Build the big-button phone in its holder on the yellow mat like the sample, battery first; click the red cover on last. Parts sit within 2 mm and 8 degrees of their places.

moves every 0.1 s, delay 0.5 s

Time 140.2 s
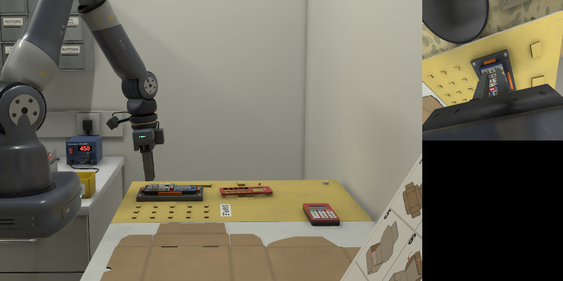C510 R459584616508600499502501600017e424451589

B511509500
B520517499
B523519499
R501500500 B517514499
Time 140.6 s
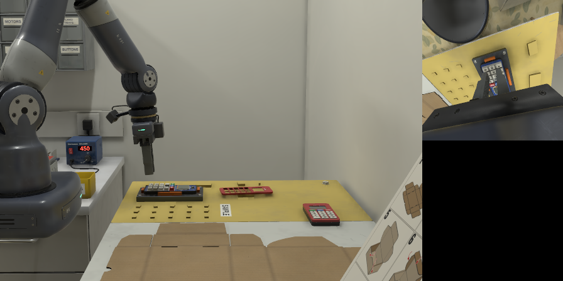C510 R458581616508600499502501600017e422449587

hold
hold
hold
hold
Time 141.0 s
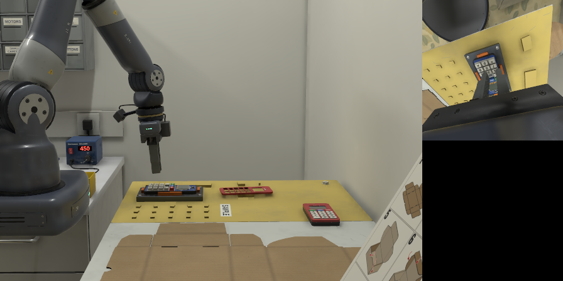C510 R464581621508600499502501600017e426449591

hold
hold
hold
R516498503500498499511
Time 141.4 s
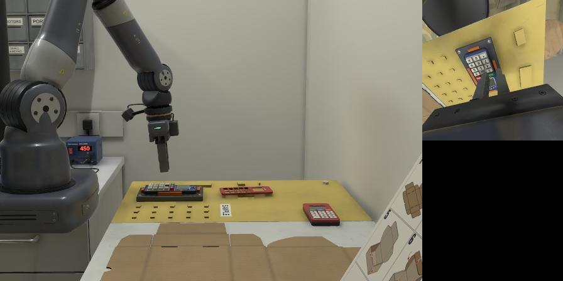C510 R467581623508600499502501600017e430449594

R534497507501496499500
R550499510501494498500
R560500513501491497500
R563501514501490496500
R565502514501490495500
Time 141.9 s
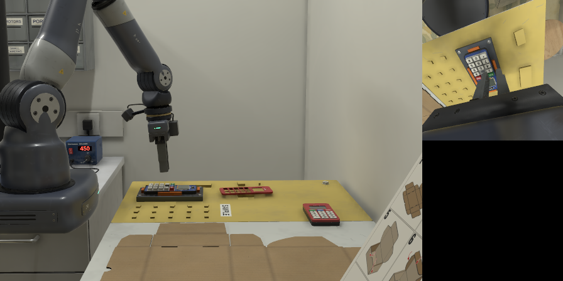C510 R467581623508600499502501600017e430449594

R565503514501489495500
R564503514501489496500
R563503514501490496500
R563503514501490495500
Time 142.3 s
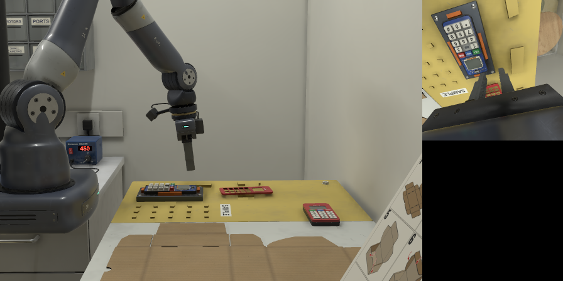C510 R487581628510599501492500600028e440454596

R564503515501490494500
R563502514501490495500
R563501514500490495500
R563501514500490495500
